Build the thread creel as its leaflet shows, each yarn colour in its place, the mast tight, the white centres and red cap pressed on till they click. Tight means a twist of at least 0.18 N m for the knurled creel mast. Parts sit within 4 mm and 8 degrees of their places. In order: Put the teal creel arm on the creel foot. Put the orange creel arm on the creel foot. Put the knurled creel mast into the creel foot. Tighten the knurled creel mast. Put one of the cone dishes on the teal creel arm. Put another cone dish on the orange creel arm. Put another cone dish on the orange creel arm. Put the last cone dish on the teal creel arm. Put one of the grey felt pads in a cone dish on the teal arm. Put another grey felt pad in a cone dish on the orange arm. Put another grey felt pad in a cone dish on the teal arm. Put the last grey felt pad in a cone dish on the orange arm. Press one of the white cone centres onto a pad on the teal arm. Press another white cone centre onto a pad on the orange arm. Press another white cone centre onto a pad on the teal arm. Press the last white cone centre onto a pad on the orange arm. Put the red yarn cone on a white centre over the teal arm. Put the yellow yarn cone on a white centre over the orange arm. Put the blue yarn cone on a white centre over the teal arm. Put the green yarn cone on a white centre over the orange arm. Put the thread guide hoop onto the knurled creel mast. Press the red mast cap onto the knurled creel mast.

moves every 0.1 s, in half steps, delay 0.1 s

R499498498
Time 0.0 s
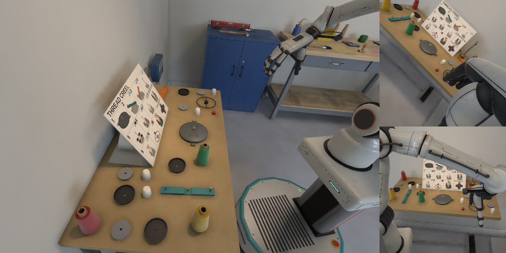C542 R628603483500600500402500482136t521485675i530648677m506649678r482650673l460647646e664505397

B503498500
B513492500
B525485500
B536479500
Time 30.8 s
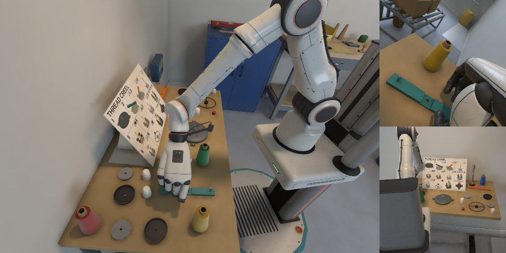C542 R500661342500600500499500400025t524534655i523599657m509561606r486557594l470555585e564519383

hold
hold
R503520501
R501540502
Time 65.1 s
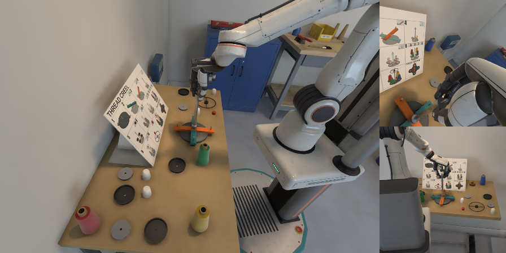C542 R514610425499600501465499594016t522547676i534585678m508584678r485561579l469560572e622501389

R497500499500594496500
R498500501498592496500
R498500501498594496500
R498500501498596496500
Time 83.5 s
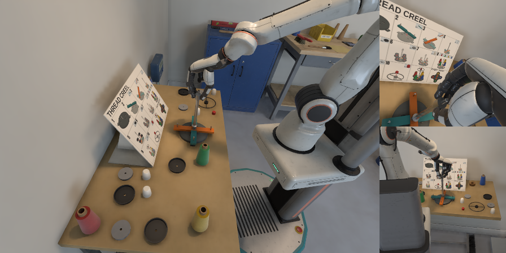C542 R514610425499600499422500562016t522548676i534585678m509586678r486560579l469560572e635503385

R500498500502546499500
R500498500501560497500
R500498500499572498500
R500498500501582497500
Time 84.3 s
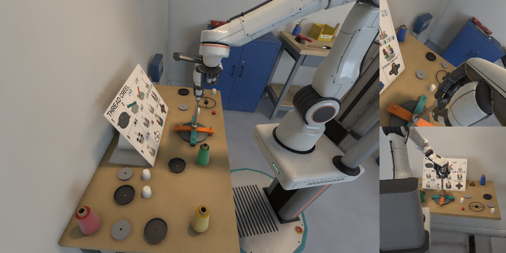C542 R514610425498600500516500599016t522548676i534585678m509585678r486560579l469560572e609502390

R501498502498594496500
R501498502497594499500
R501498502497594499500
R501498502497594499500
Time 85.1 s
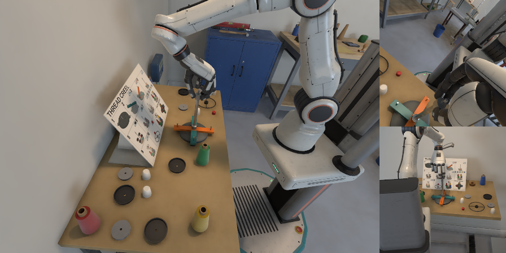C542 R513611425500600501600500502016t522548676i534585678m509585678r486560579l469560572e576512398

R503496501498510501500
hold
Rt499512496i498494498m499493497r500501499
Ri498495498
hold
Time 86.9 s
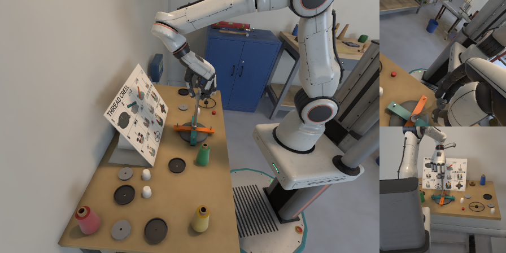C542 R514610425500600499600500503022t522544676i534588678m509587678r485561579l469560572e576512399

R502498499501424502500i500501500
R504498498501412502500i500501500m500503500r500498506l501498505
R504496498502408499500i500501500r500498505l500498504
R504496500502406499500i500502500r501497509l500497508
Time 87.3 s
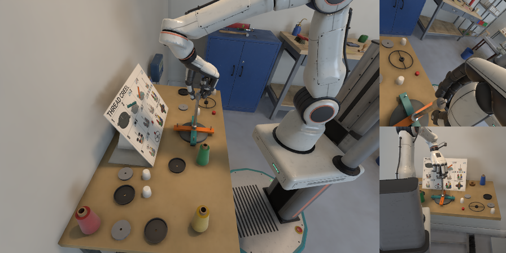C542 R514610425500600499582501558028t521542676i534590678m509591678r486560583l469558575e584508393

R503498501503404501500r501500506l500499505
R504498498501404502500r500500505l500501504
R504496498501406502500r499500503l501500502
R504496500501406502500r499500503l501500502
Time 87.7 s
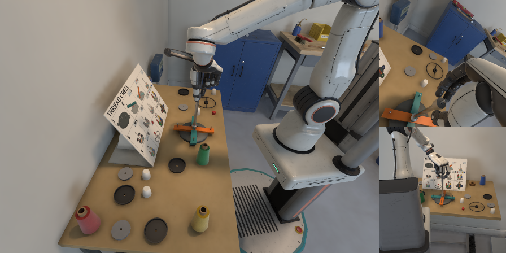C542 R514610425501600499531501595029t521541676i534592678m509592678r486559590l469557581e602502390

R503498501501406502500r500499502
R503498501500412504500r500499502l501499502
R502498499500422504500
R504498498499430503500
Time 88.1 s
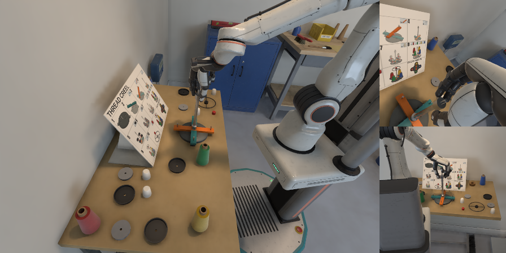C542 R514610425501600499455501589029t521541676i534592678m509592678r486558593l470556584e624501389

R503498501499442503500
R502496504500456504500
R501496502500466504500
R503500501499468503500
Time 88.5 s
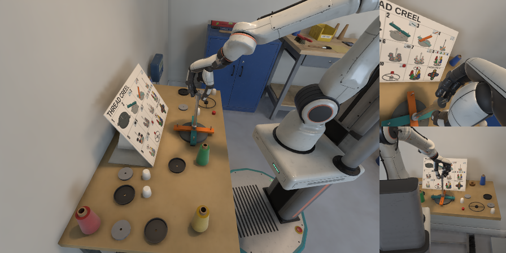C542 R514610425501600500425501567029t521541676i534592678m509592678r486557594l470556584e634503386

R501498502499468503500
R501498502498468501500
R501500502500468500500
R499500503498470501500
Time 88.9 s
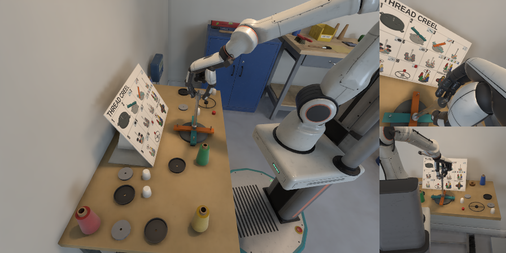C542 R515610425500600500411501546029t521541676i534592678m509592678r486557594l470556584e636503383

R499500503498470501500
R501498502498470501500
R500498500498470501500
R500498500498468501500
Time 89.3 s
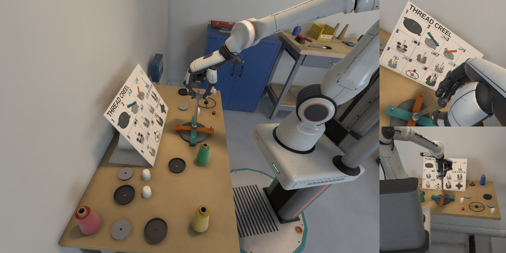C542 R515610425501600500402501520029t521541676i534592678m509592678r486557594l470556584e633503382

R501500502498462501500
R501500502498460501500
R498500501498458501500
R500500500498454501500
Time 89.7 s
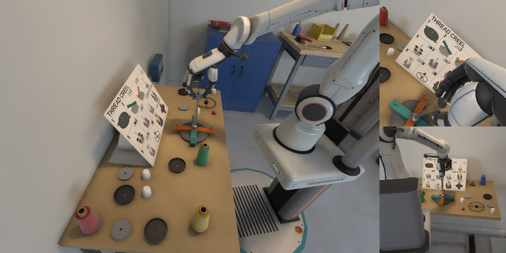C542 R515609425500600500400500496029t521541676i534592678m509592678r486557594l470556584e628502383

R499500503498444501500
R499500503497434499500
R499500503499422498500
R501500502499414498500
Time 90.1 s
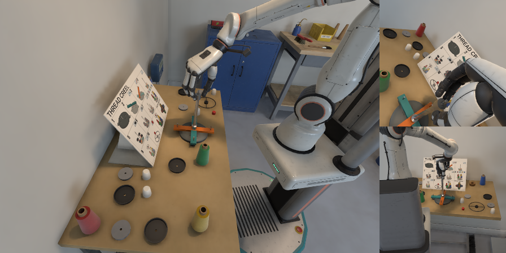C542 R514609425499600501415499448029t521541676i534592678m509592678r486557594l470556584e618501389

R500502500498410496500
R501502502498408496500
R501502502497414495500
R500502500497432495500
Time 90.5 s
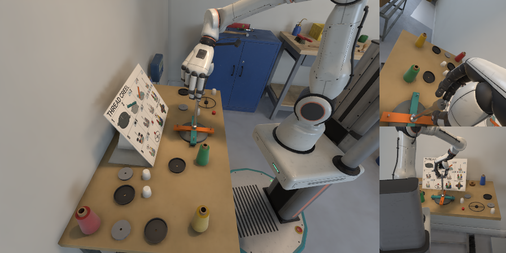C542 R514609425497600501459500409029t521541676i534592678m509592678r486557594l470556584e601503401

R500502500498454496500
R502500499500478496500
R503500501
hold
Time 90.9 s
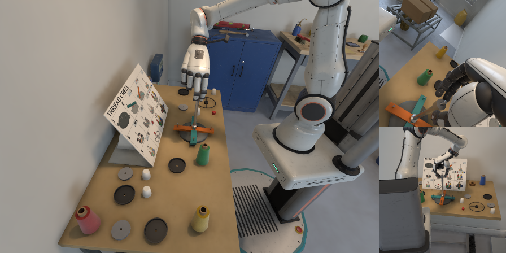C542 R514610425499600500495500400029t521541676i534592678m509592678r486557594l470556584e592507406

hold
hold
hold
R502500499
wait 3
R500500500500504500500t500505500i500496500m500495500
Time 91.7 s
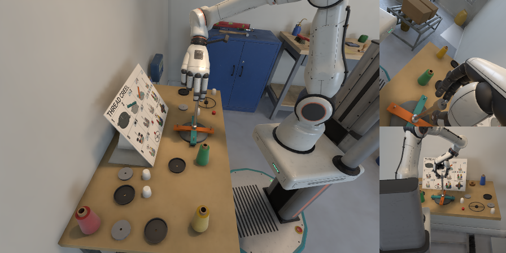C542 R514610425500600500495500400029t521541676i534592678m509592678r486557594l470556584e591507407

R500500500500508500500
R502500499500510500500i500496500m500495500
R502498499500514500500t500499500i500496500m500495500
R502498499500526500500i500496500m500495500
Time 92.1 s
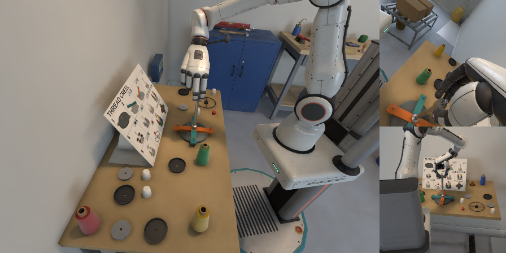C542 R514610425500600500488500401021t521545677i534587678m509587678r486557594l470556584e592507406

R504500498501540502500i500496500m500500499
R504498498501564502500i500496500m500501499
R504498498501586502500t501505499i500499500m500496499
R503498501501594502500t501512497i499497498m500492498r500500497l500500497
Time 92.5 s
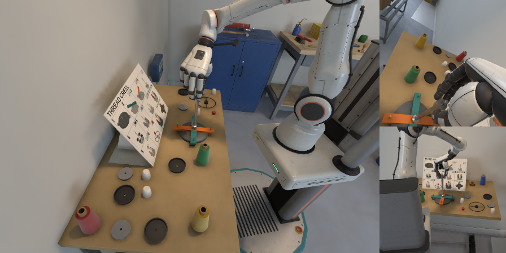C542 R514610425501600499452500412020t521543677i534583678m509587678r486557594l470556584e599504403

R503498501502594504500t502519494i498494497m499489496r500500496l501500496
R504498498502584504500t502519494i498492497m499488495r500500496l501501496
R504498498502574504500r500500496l501501496
R502496499504564503500t501517495r500501496
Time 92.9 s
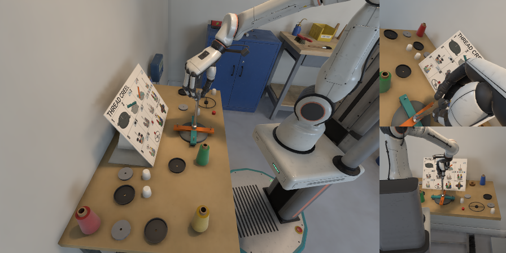C542 R514610425501600498408500461016t522547676i533583677m509585678r486557589l470556580e616501391

R502496499504552503500r500501496l501501497
R504498498504542503500r500501496l500501497
R504498500503540501500
R504498500502538499500r500501496l500501497
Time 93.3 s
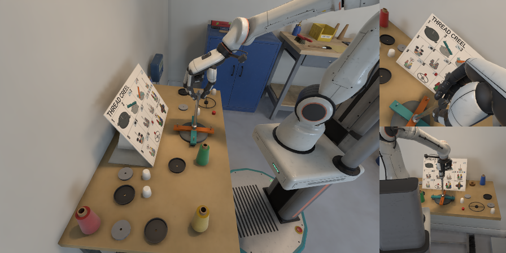C542 R514610425500600499400500499016t522547676i533583677m509586678r486558584l470558576e627502384

R504498500502536499500
R504498498502534499500
R504498498503532501500t500516495r499502498l500501498
R504498500502530499500
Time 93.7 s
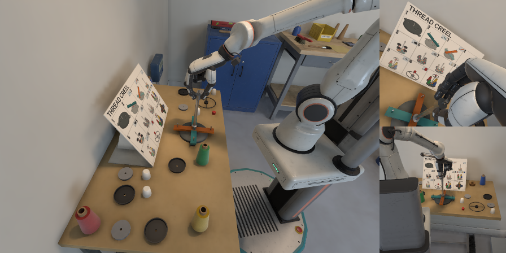C542 R514610425500600499403500526016t522547676i533584677m509586678r486559581l469559573e632503382

R504498500502530499500
R504498500502532499500
R504498498502532499500
R504498498501534497500
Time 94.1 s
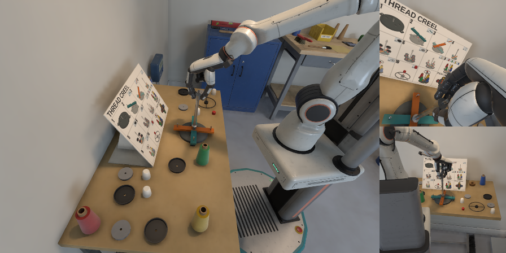C542 R514610425499600499411500545016t522547676i533584677m509586678r486560580l469560572e635503383

R504498500499538498500
R504498500502540499500
R504498500502538499500
R504498498501544497500
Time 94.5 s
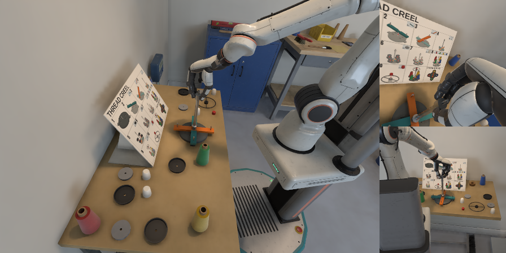C542 R514610425499600499429500571016t522547676i534584677m509586678r486560580l469560572e634503386

R502498499501562497500t499515495m499487494r500501499
R502498499501578497500
R503498501499588498500
R503498501499594498500
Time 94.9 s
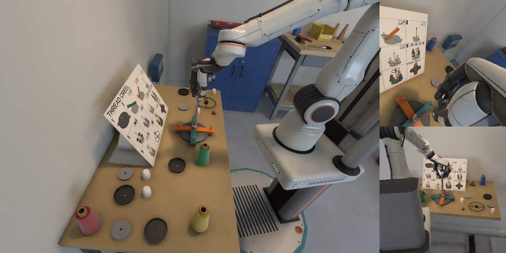C542 R514611425499600500472500596016t522547676i534584677m508586678r486561579l469560572e625502389

R504498498500594496500
R504498498498594496500
R504498498498594496500
R504496498498594496500
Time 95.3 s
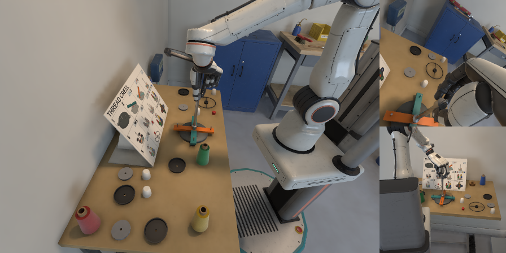C542 R513611425498600500543501590016t522547676i534583677m508585678r486561579l469560572e602502390

R502498499496594497500t497516495
R504498498497594499500
R504496498497594499500
R503498496497592499500
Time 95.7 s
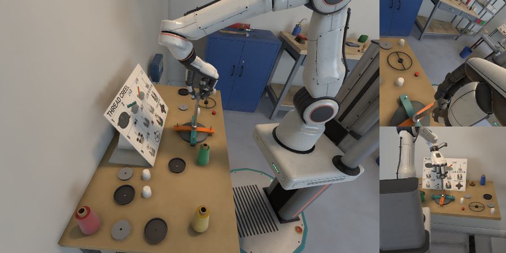C542 R513611425499600501588500548016t522547676i534583677m508585678r486561579l469560572e583508393

R503496496497576499500
R503496496496556502500
R503496496496530502500
hold
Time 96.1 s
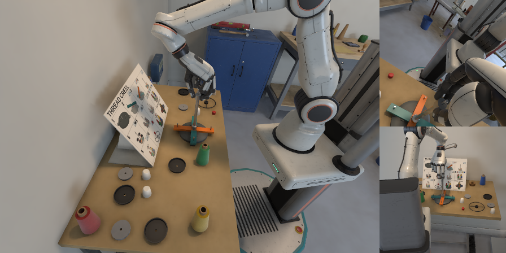C542 R513611425500600501600500492016t521547676i534583677m508585678r486561579l469560572e575512399

Ri499494498
hold
R502498499500500500500
hold
hold
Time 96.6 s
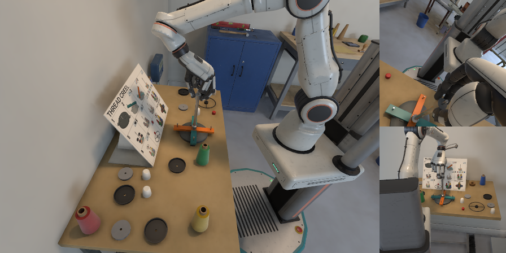C542 R514611425501600500599499487016t521547676i534583677m508585678r486561579l469560572e575513400

hold
R502498499500500500500
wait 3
Rt498515496
R503498496499494503500t499507498i499497499m500494498
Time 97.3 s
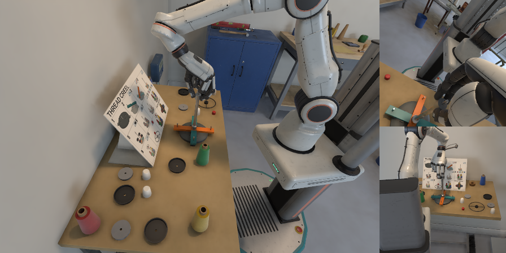C542 R514611425501600500599499486016t521547676i534583677m508585678r486561579l469560572e574513400

R502496495497488504500t500500499i500501500m500500501
R502496495499484503500t500499500m500501500r501500500l499500500
R500496496500480500500t499499500i500501500m500502500
R501498497500466500500t499498500i500501500m500502499
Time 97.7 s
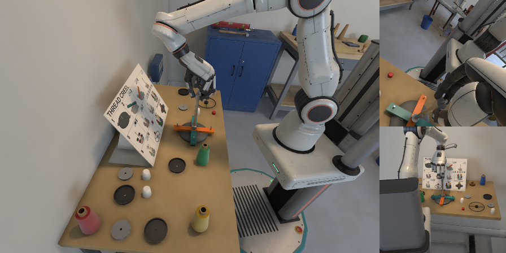C542 R513611425500600500600500494020t521544676i534585678m508586678r486561579l468560572e575512400

R502500499498450501500t499497500i500502500m500504500
R503498501500430500500i499503499r499500500l501500500
R503498501501412502500t500499500m500502500
R502498499501404502500m500501500r499500501l501500501
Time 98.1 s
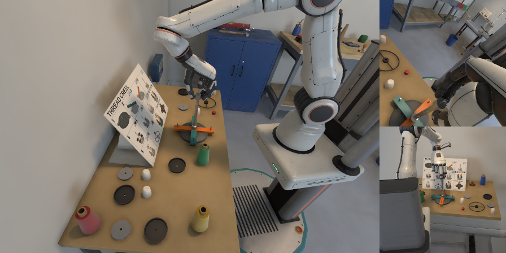C542 R514611425500600499594500535026t521542676i534588677m508590678r486561579l468560572e579510396

R504496498503404501500i500502501m500502500r500499502l501499502
R502496499503404501500r500499505l501497506
R503496501500402500500m501501500r500498505l502496506
R503496501500404500500t501499501i500501500r500498509l501498507
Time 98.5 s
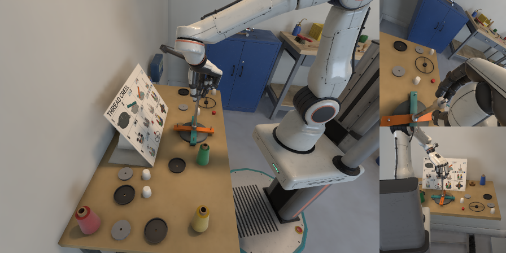C542 R514611424500600499547501588028t521542676i534591678m508592678r486560583l469557576e595504390

R503496501501404502500
R502498499502404504500r499501505l500500505
R504498498502404504500r500500503
R504496500502414504500
